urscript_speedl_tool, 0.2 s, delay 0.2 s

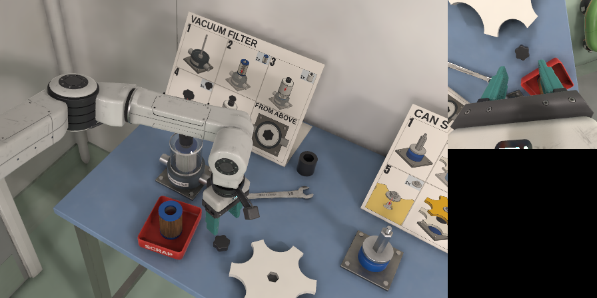R 54 947 648, 0 100 0, -72 0 -69, 58. Camera 1065, 4 74 67, 100 -6 0

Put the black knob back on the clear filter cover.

speedl(in_tool([0.004, 0.001, 0.080, 0.03, 0.00, 0.05]), a=5)
rq_move(97)
